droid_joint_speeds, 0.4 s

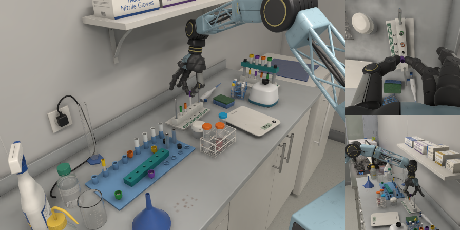R joints -1 45 -2 67 12 70 -17, 884 49 1035, -2 18 -98, 98 22 2, 7, tips 0 -16 175, 30 95 176, 0 14 177, -30 103 173. Torso joints 480. Base. Camera -105 710 1592, 76 -43 -50, -52 -85 -5

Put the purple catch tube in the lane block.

[-0.01, 0.04, -0.01, -0.04, -0.01, 0.01, 0.02, 1.00, 0.000, 0.000, 0.000, 0.000, 0.000, 0.000, 0.000, 0.000, 0.000, 0.000, 0.000, 0.000, 0.000, 0.000, 0.000, 0.000]
